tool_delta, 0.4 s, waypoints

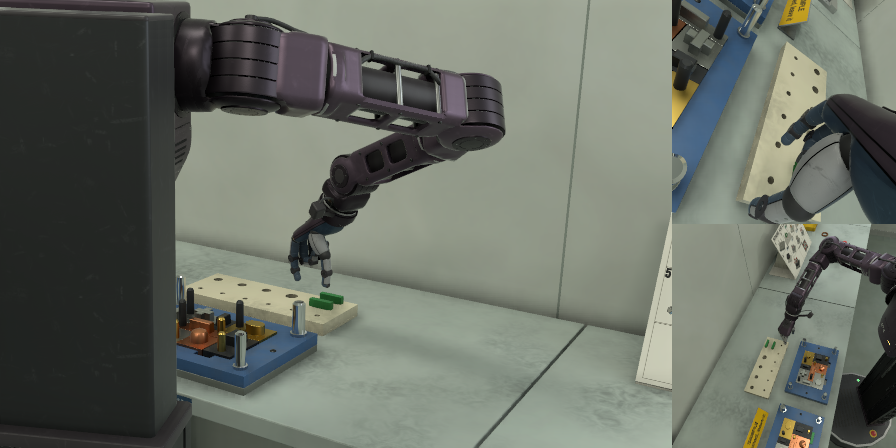R -26 449 1402, 7 100 -7, -69 9 71, 36, tips 13 5 105, 13 72 105, 6 37 61, -9 34 54, -18 34 48. Base. Camera 1371, 1 25 97, 100 -3 0

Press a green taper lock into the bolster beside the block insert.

R435546540490499471501t500500500i500500500m500500501r500500501l500500501 B500500500
